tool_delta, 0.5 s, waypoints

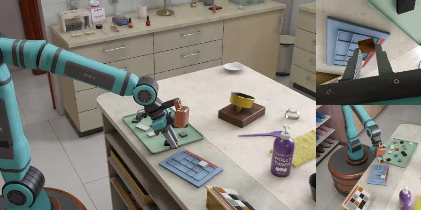R 36 782 1177, 42 90 -9, 20 0 98, 26. Camera 849, -1 47 88, 100 3 0

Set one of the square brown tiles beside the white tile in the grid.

R411454546521499542492
